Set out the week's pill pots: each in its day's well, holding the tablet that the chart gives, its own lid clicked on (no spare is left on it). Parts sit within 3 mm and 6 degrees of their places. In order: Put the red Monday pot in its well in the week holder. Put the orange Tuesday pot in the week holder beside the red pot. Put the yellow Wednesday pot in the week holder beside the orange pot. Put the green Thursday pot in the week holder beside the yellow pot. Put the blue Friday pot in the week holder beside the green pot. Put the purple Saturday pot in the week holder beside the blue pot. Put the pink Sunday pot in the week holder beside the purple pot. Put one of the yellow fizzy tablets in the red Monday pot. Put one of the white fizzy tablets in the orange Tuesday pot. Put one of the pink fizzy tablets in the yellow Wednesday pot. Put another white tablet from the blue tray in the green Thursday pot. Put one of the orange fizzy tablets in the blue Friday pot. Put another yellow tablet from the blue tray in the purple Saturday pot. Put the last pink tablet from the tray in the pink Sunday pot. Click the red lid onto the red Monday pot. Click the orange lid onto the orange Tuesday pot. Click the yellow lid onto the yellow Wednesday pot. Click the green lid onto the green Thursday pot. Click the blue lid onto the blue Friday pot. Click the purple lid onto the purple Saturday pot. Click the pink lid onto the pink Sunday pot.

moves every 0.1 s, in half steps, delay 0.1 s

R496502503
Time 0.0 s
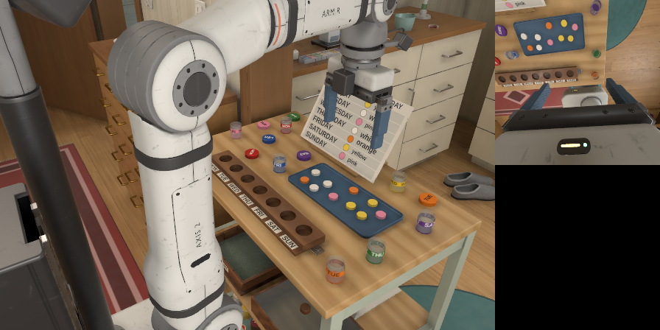C533 R546590418500600500552500415110e477537358

B500500502
B498500508
B497500518
B496500530
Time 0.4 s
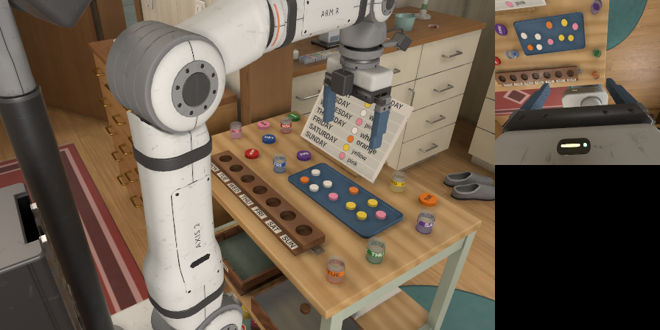C533 R545590418500600500553500415110e476537358

R499502504 B494500541
B492500552
B491500562
B490500573
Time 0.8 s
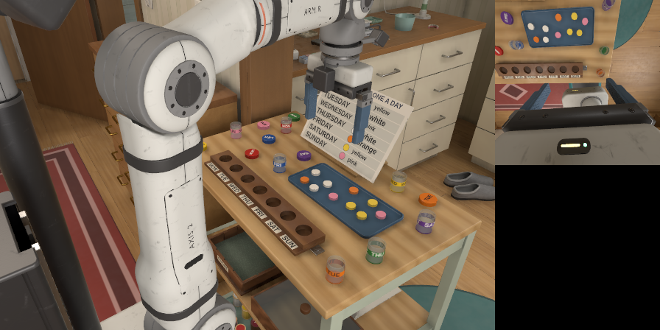C533 R537590423500600500560500420110e473537357

B489499583
R497502505 B488500592
B486499600
B485499608
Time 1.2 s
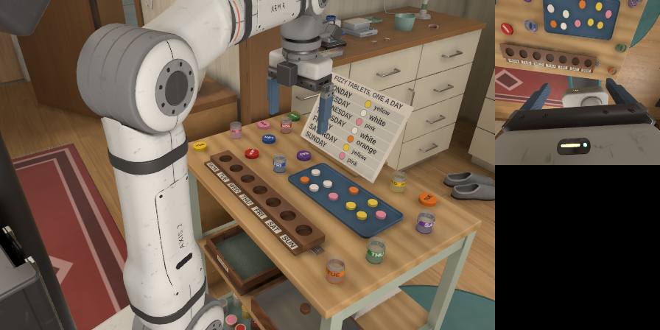C533 R520590431500600500572500430110e469537356

B486500615
B486499619
R498502500500498500500 B485498623
B485498626
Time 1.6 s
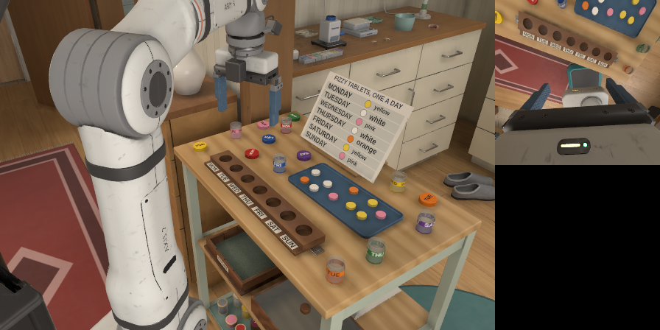C533 R495590437500600500586500448110e462537352

B483496626
B484498624
B486499621
B485495615
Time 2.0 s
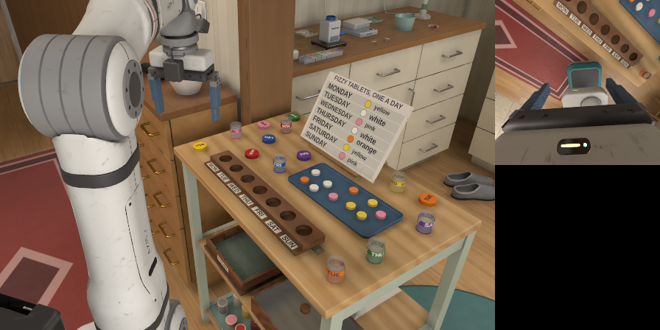C533 R465591439500600499596499473110e455537348

B486496612
B487497608
B477492596
R521498491 B480494581
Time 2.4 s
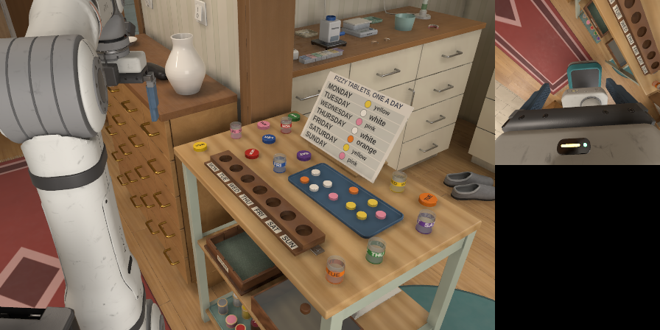C533 R436592436501600498600499499110e450537346

B492500566
B489497566
R533510530496502503500 B490498558
B501501553
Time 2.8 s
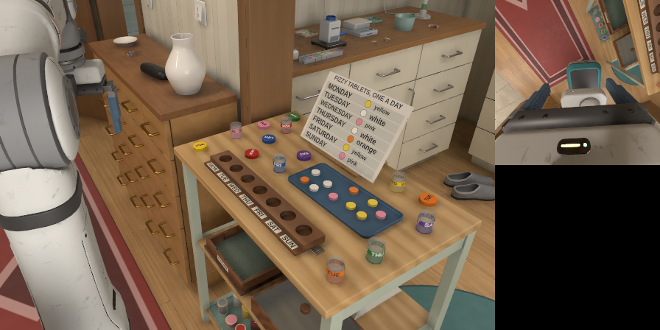C533 R423588418500600502599500514110e448537340

R492522542 B501495530
B500494524
B501494521
B503493519
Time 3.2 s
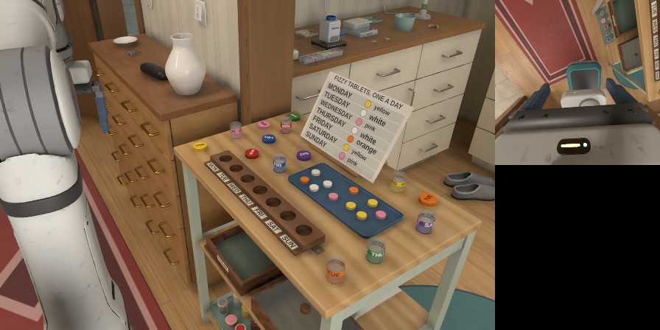C533 R415591423500600499598500520110e444537342

B510493520
B519494528
B528495539
B536496553
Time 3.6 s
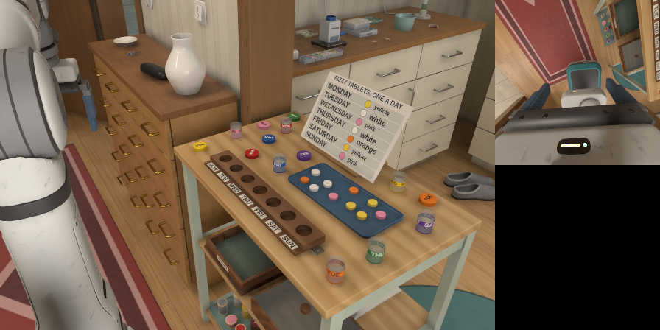C533 R411589422501600501598499521110e444537344

B544497563
B550498575
B554500580
R493502507 B557501582
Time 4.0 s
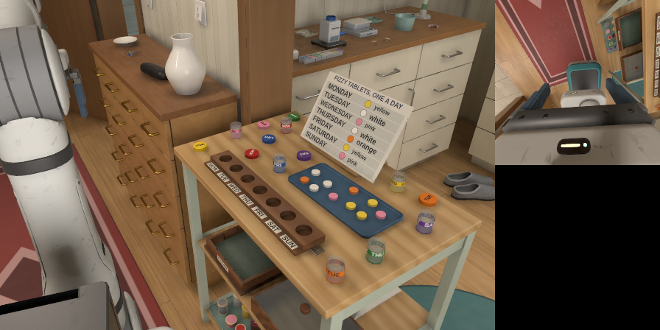C533 R399590439500600500596500529110e437538362

R494502503 B558501584
B559503587
B564503578
B562502573
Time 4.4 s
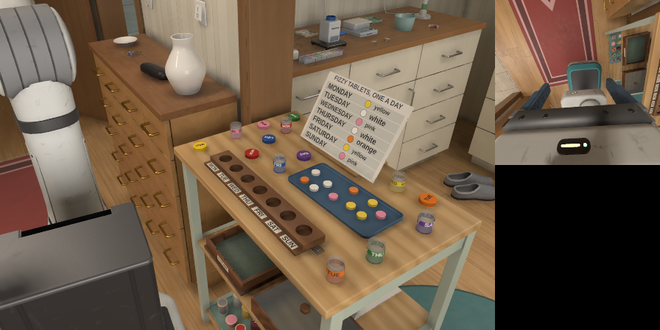C533 R380589452499600500590501543110e426538381

B553499566
B544496560
B532500549
R507488469 B523504532
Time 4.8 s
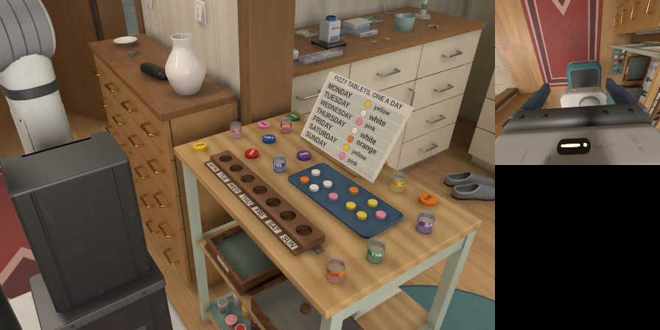C533 R354590462500600500583500556110e417537394

B517503522
R503506510 B510502514
B503503507
B500503499
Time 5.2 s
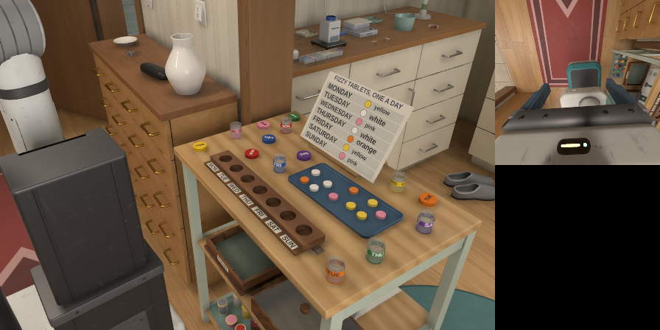C533 R346590464501600500580499560110e412537400

B500503491
B501503481
B503503468
R503502504 B503503457
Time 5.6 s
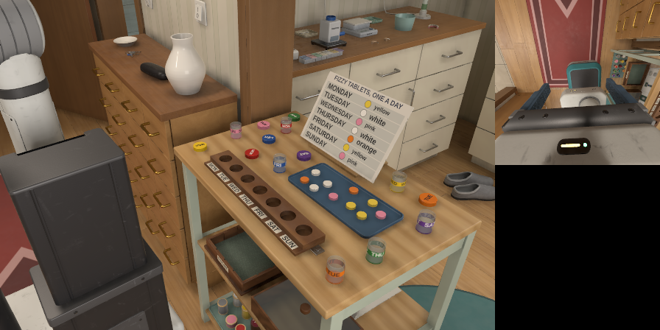C533 R346590466501600500581499558110e412537400

B503503448
B504502440
R500504502500502500500 B505502432
B505502423
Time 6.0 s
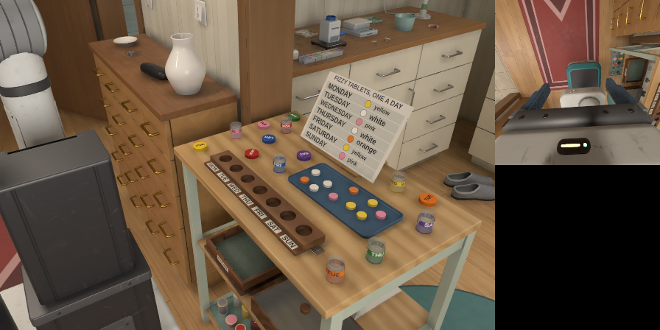C533 R354590475501600500587499550110e412537402

B506502415
B507501406
B507501397
B509500390
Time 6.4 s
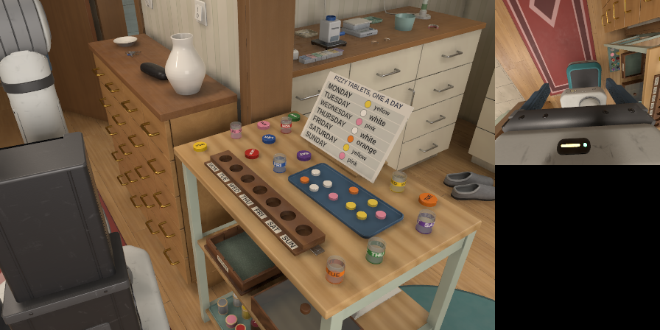C533 R367590486501600500594499534110e413537405

R505502503 B509499385
B508501381
B511497379
R505506507 B510498377
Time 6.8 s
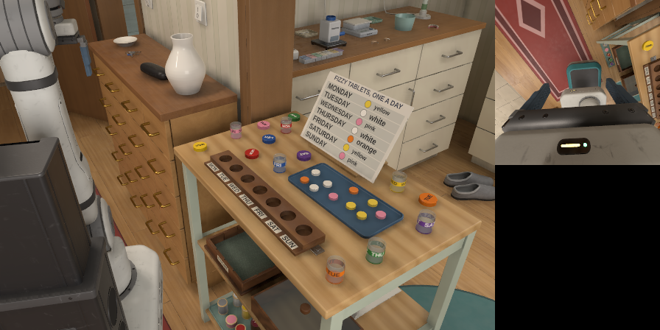C533 R389590498501600500599499512110e415537409

B507501377
B510495386
B511494387
B508498387
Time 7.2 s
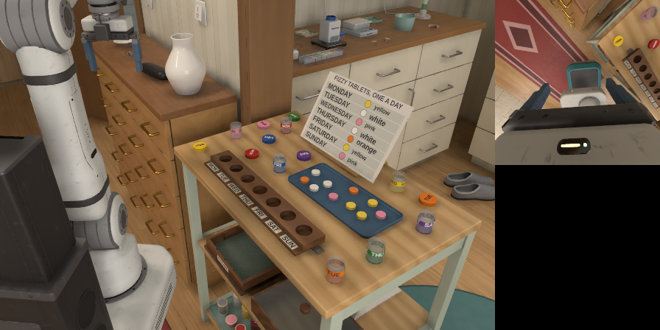C533 R419591507500600499599500485110e419537413

B512492391
B511492394
B508496397
B511490407
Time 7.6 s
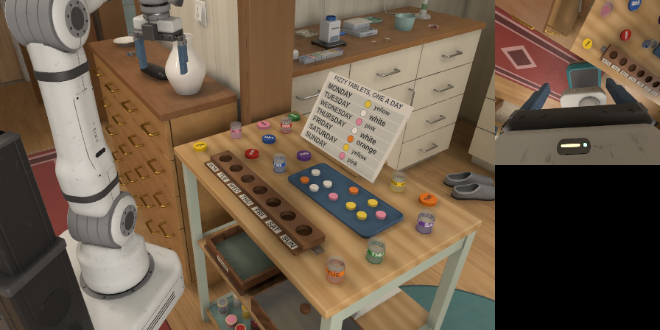C533 R446590506500600499591499458110e422537416

B508492415
B504494417
B506488426
R514506502 B504489425
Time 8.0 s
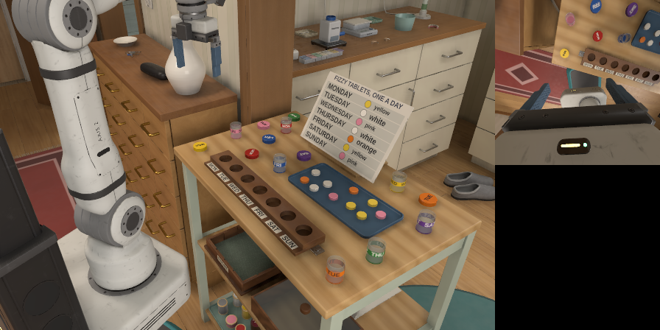C533 R472590500501600500579499438110e427537419

B503489424
B504486432
B501488437
R490500501 B501487441
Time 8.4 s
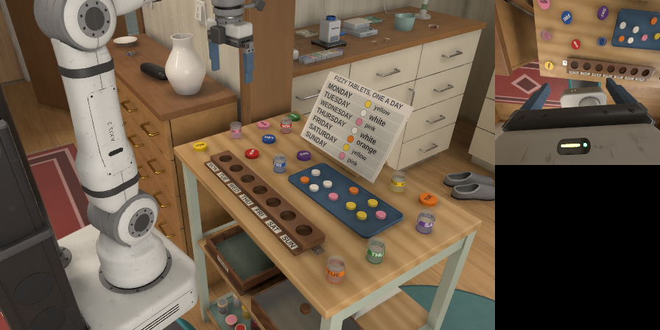C533 R490591493500600499567500425110e431537420

B501485448
B498486453
B498485458
B499484465
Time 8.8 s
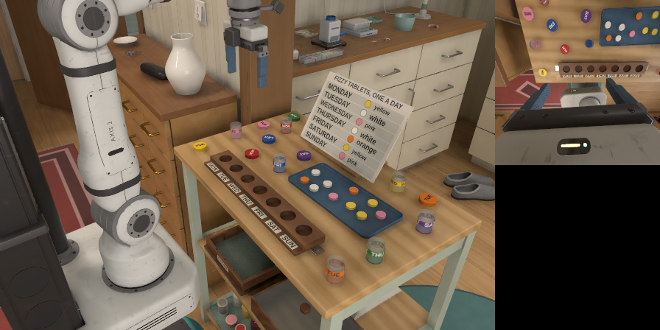C533 R498590486500600499558499419110e433537421

R502504502 B499484473
B499484481
hold
R500504502500498500500
